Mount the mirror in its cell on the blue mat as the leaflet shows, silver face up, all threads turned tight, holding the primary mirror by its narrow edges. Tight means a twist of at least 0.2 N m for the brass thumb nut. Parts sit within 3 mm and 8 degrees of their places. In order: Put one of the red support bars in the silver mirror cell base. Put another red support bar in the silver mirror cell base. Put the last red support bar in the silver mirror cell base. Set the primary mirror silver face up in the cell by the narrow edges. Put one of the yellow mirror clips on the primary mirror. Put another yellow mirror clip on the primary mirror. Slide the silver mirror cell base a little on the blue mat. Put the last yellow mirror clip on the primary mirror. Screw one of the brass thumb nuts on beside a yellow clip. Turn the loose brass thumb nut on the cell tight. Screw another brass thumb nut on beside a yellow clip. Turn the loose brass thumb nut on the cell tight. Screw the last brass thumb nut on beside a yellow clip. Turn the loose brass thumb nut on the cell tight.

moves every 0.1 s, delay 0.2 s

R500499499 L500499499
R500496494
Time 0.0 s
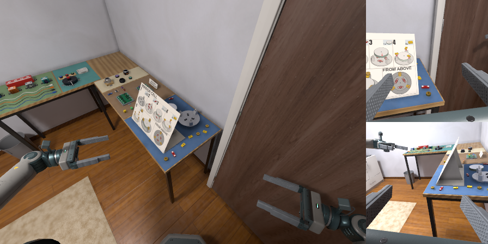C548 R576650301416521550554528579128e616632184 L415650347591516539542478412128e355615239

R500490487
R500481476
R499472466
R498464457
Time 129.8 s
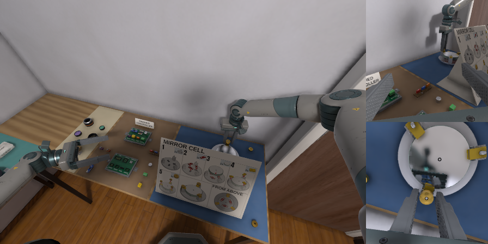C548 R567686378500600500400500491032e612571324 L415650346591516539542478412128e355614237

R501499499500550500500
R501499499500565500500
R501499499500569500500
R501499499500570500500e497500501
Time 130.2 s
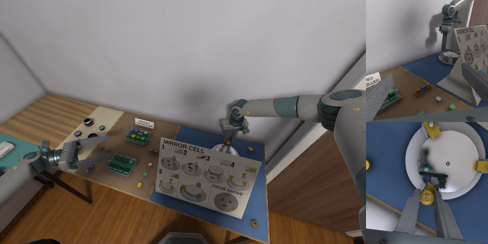C548 R567686378501600500400501505024e612571324 L415649346591516539542478412128e355614237

R501499499500570500500
R501499499501570500500
R501499499501571500500
R501499499501571500500e498500502
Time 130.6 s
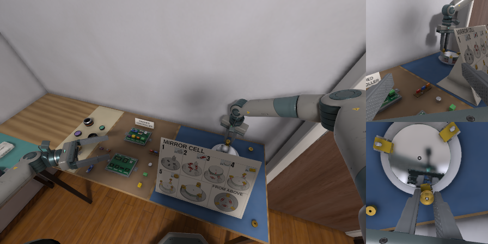C548 R567687378500600500433500574024e611571324 L415650346591516539542478412128e355614237

R501499499500571500500
R501499499500570500500
R501499499501570500500
R501499499501570500500
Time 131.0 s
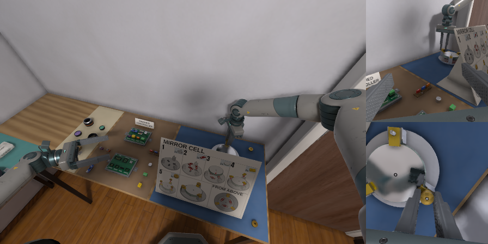C548 R567686378500600500507500600024e611570324 L415649346591516539542478412128e355614237

R500499499501571500500e497500502
R500500499500567500500
R500500499500549500500
R501499499500528500500
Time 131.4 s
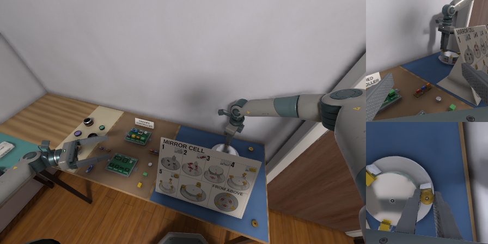C548 R567686378500600500575500566025e611570324 L415649346591516539542478412128e355614237

hold
hold
hold
hold
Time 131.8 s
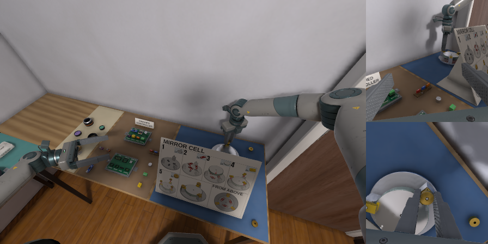C548 R567686378500600500593500538024e611570324 L415649346591516539542478412128e355614237

R501499499500500500511
hold
hold
hold
R500495499
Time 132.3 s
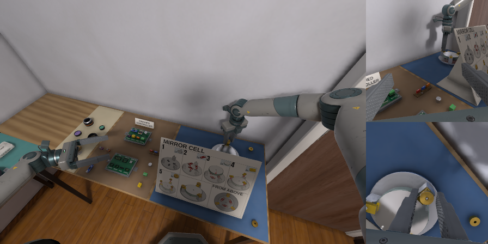C548 R567686378500600500593500537035e611570324 L415649346591516539542478412128e355614237

R500486499
R501478499500492500500
R502473498500477500500
R506476496500460500500
R510482494500447500500
